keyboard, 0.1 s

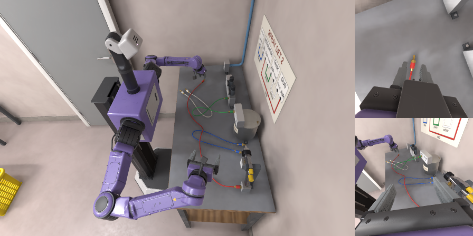R 33 750 380, 30 42 86, 95 -5 -31, 94. L 82 1010 1237, 24 91 32, 80 0 -60, 34. Base. Camera 1080, -10 77 63, 99 12 0

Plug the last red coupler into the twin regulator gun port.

L> f8 w1
